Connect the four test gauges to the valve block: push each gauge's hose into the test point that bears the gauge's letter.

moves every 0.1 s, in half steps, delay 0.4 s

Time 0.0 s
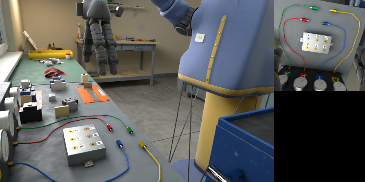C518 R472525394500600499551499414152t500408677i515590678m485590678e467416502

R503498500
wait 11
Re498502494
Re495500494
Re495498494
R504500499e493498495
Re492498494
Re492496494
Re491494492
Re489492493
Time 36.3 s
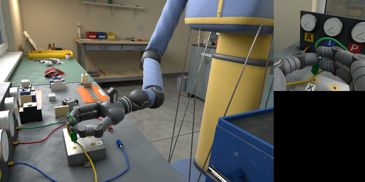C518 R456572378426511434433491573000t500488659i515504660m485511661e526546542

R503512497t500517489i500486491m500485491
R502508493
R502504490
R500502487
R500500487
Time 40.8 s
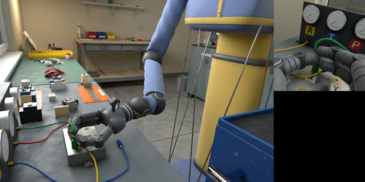C518 R457579377425511435434483573000t500488659i515504660m485511661e527546540

Ri500501501
R504498502t500501500
R517496514502500499500m500501500
R531494529502500496500m500499500
R543490540501504486500m500498500
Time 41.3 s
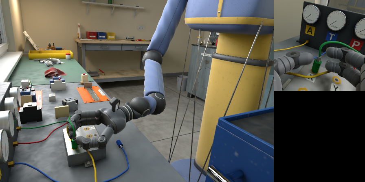C518 R457579377425511435434483573023t500477659i515522660m485524660e527546540

R547486544501510476500i500499500m500497500e533512537
R540486539500512469500
R530486533498512466500m500498500
R524488532495514465500
R519490536492514465500
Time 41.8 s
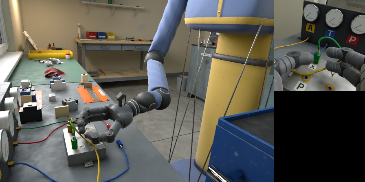C518 R464578384425518436434487574022t500478659i515522660m485523660e531548546

R515490537492514465500e527506520
R515492540495514465500e525506518
R515492537496514467500e529506513
R512494537496514467500e529506507
R508492535498514466500e525504502
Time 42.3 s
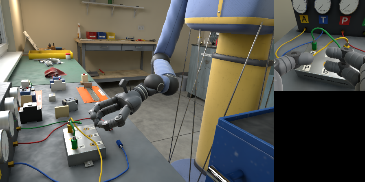C518 R471576394427539443443511581021t500478659i515521660m485521660e541551552

R508496535502514465500e523504499
R506496532502512465500e523504494
R506498529502512465500e531506490
R505498527500516466500e542508481
R503498526496520467500e548508473
